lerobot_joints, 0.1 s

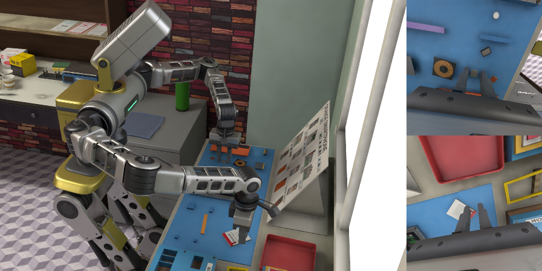R joints 98 36 -111 72 -79 76 35, 545 -242 54, 0 0 -100, -2 -100 0, 18. L joints 81 50 -95 114 80 -82 -29, 393 189 12, 0 0 -100, -100 7 0, 26. Torso joints 349. Base. Camera 658 -1200 994, -21 82 -53, 97 26 2
{"right_j1.pos": 97.8, "right_j2.pos": 36.1, "right_j3.pos": -111.0, "right_j4.pos": 72.5, "right_j5.pos": -78.9, "right_j6.pos": 76.2, "right_j7.pos": 34.9, "right_grip.pos": 16, "left_j1.pos": 81.2, "left_j2.pos": 49.9, "left_j3.pos": -95.0, "left_j4.pos": 113.7, "left_j5.pos": 79.9, "left_j6.pos": -81.7, "left_j7.pos": -29.3, "left_grip.pos": 24, "t1.pos": 349.1, "forward.pos": 0.0, "left.pos": 0.0, "turn_left.pos": 0.0}

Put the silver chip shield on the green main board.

{"right_j1.pos": 97.7, "right_j2.pos": 35.9, "right_j3.pos": -111.0, "right_j4.pos": 72.2, "right_j5.pos": -78.8, "right_j6.pos": 76.3, "right_j7.pos": 34.9, "right_grip.pos": 16, "left_j1.pos": 81.0, "left_j2.pos": 49.8, "left_j3.pos": -95.2, "left_j4.pos": 113.5, "left_j5.pos": 79.7, "left_j6.pos": -81.5, "left_j7.pos": -29.3, "left_grip.pos": 13, "t1.pos": 349.0, "forward.pos": -0.1, "left.pos": 0.0, "turn_left.pos": 0.0}
